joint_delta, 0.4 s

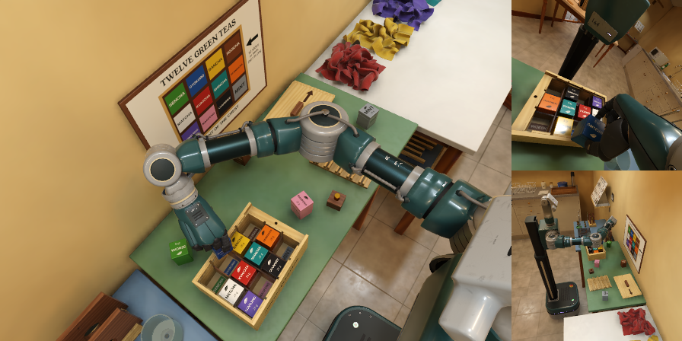R joints 89 12 -83 65 124 -106 -102, 502 47 159, -1 2 -100, -95 31 2, 25, tips 15 18 124, 15 72 126, 6 45 63, -10 42 56, -22 41 51. Torso joints 625. Base. Camera 220 189 887, 36 -39 -85, -82 -57 -9

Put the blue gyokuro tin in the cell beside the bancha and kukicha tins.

R499442500484472412374485t500512498i501488498m500500500r500500500l500500500 B500500500
